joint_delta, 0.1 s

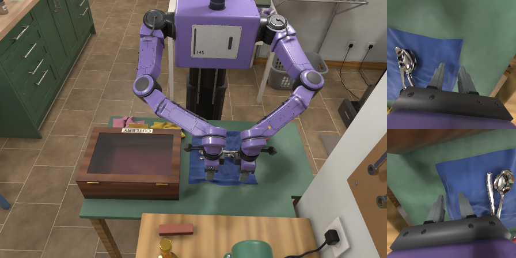R joints 63 9 110 65 -84 -111 -1, 562 -19 47, 0 1 -100, -100 3 0, 34. L joints 72 26 95 75 -74 -99 -11, 565 109 47, 0 0 -100, 100 -3 0, 33. Torso joints 834. Base. Camera 1150 -117 931, -68 3 -73, 0 100 4

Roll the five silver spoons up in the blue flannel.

R486497489492473529478500 L483492497482474529491500 B500500500
